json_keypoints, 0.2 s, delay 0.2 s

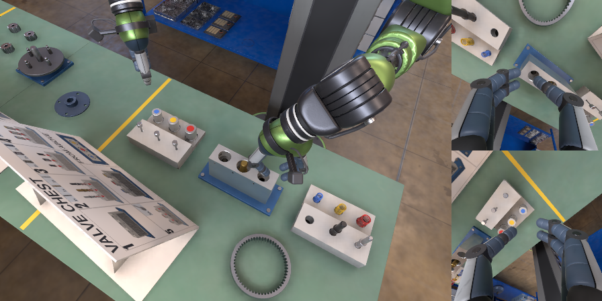R 483 -290 1034, -2 -3 -100, -64 -77 3, 32, tips 0 -25 145, 12 24 147, -12 24 147. L 542 85 998, -3 4 -100, 51 -86 -5, 20, tips 0 19 145, 12 -18 147, -12 -18 147. Base. Camera 832 112 1490, -48 -24 -84, -50 87 4
{"right": {"points": [486.0, -286.7, 1154.2, 499.9, -269.9, 1033.4, 467.0, -309.6, 1035.1], "thumb": [0.0, -24.9, 145.2], "index": [11.5, 23.7, 146.6], "middle": [-11.5, 23.7, 146.6]}, "left": {"points": [545.4, 79.8, 1117.4, 552.4, 67.3, 996.6, 532.0, 101.9, 998.5], "thumb": [0.0, 19.3, 145.3], "index": [11.5, -18.1, 146.8], "middle": [-11.5, -18.0, 146.9]}, "base": [0.0, 0.0, 0.000]}

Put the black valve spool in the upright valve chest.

{"right": {"points": [486.2, -286.4, 1154.2, 500.2, -269.5, 1033.4, 467.0, -309.6, 1035.2], "thumb": [0.0, -25.2, 145.3], "index": [11.5, 24.1, 146.7], "middle": [-11.5, 24.1, 146.7]}, "left": {"points": [553.8, 189.6, 1102.4, 559.5, 179.5, 981.3, 539.2, 213.7, 984.0], "thumb": [0.0, 19.4, 145.3], "index": [11.5, -18.2, 146.8], "middle": [-11.5, -18.3, 146.8]}, "base": [0.0, 0.1, 0.000]}
